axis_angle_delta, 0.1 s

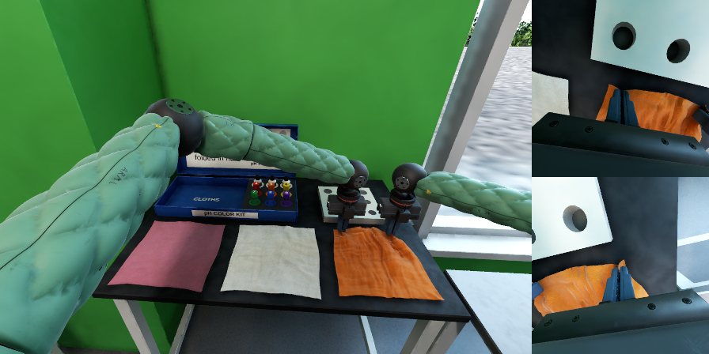R 805 -360 820, 3 0 -100, 0 -100 0, 3. L 809 -202 822, 3 0 -100, 1 -100 0, 2. Base. Camera 157 1 1388, 86 7 -50, 8 -100 0

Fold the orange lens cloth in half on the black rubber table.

right position: -0.8 -0.1 1.5; rotation: 0.10 -0.99 0.00 1.9; gripper: 0.3
left position: -0.7 0.0 1.5; rotation: 0.10 -0.99 -0.01 2.3; gripper: 0.4
base: 0.0 0.0 0.0
